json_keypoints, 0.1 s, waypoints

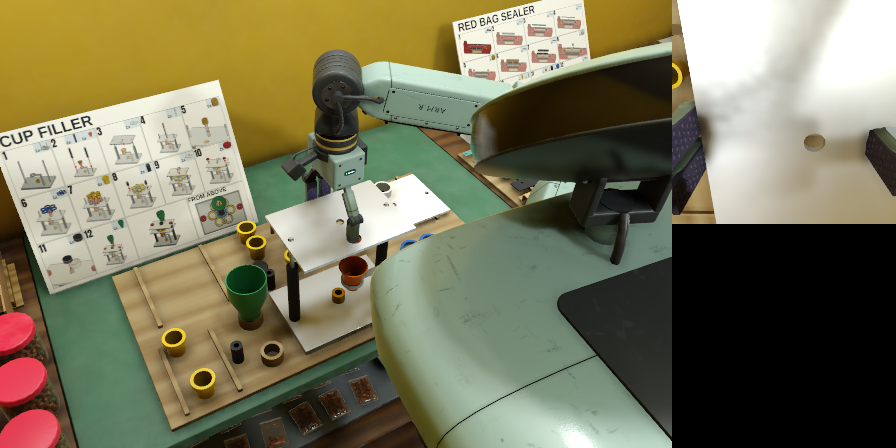R 593 50 207, 0 0 -100, -99 -13 0, 101. Base. Camera -91 338 864, 68 -29 -67, -38 -93 2
{"arm": {"points": [592.1, 50.3, 327.0, 652.8, 58.0, 207.3, 532.5, 42.5, 206.7]}, "base": [0.0, 0.0, 0.000]}

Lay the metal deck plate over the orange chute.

{"arm": {"points": [592.2, 49.9, 287.0, 648.0, 57.8, 167.2, 537.3, 42.7, 166.8]}, "base": [0.1, 0.2, 0.000]}
